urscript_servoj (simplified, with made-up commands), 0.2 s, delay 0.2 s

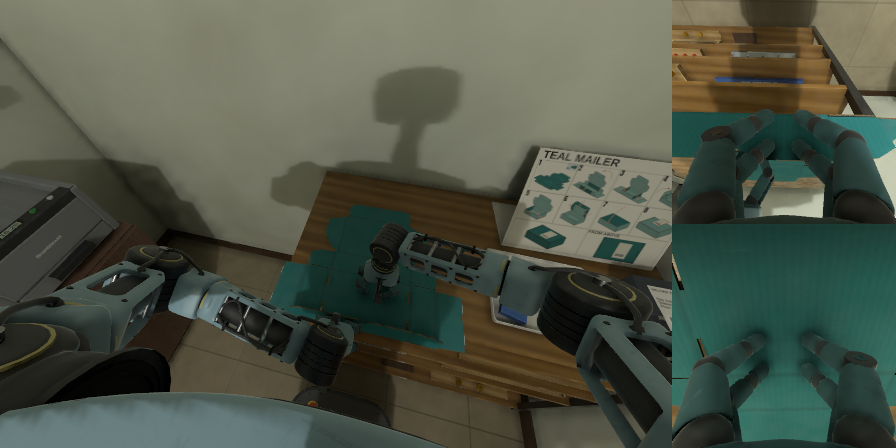R joints 62 15 -97 78 65 -71 -21, 433 -25 877, 0 0 -100, 1 100 0, 36, tips 19 -26 131, 19 26 131, -19 27 131, -19 -25 131. L joints 43 32 -102 126 11 -90 11, 288 52 912, 41 -2 -91, 0 100 -2, 20, tips 19 18 131, 19 -18 131, -19 -18 131, -19 17 130. Torso joints 852. Base. Camera 123 17 1545, 59 14 -79, 23 -97 0
right: servoj([1.0744, 0.2647, -1.6989, 1.3617, 1.1357, -1.2349, -0.3628])
right: rq_move(172)
right: set_thumb([0.019, -0.026, 0.131])
right: set_index([0.019, 0.026, 0.131])
right: set_middle([-0.019, 0.027, 0.131])
right: set_ring([-0.019, -0.025, 0.131])
left: servoj([0.7486, 0.5556, -1.7884, 2.1905, 0.1965, -1.5621, 0.1977])
left: rq_move(209)
left: set_thumb([0.019, 0.018, 0.131])
left: set_index([0.019, -0.018, 0.131])
left: set_middle([-0.019, -0.018, 0.131])
left: set_ring([-0.019, 0.017, 0.130])
set_torso([0.852])
set_base([0.000, 0.000, 0.0000])

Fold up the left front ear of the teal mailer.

right: servoj([1.0597, 0.2614, -1.7111, 1.3435, 1.1193, -1.2135, -0.3658])
right: rq_move(163)
right: set_thumb([0.019, -0.028, 0.132])
right: set_index([0.019, 0.028, 0.132])
right: set_middle([-0.019, 0.028, 0.132])
right: set_ring([-0.019, -0.026, 0.131])
left: servoj([0.7012, 0.8220, -2.0387, 2.2857, -0.2177, -1.4694, 0.3446])
left: set_ring([-0.019, 0.018, 0.131])
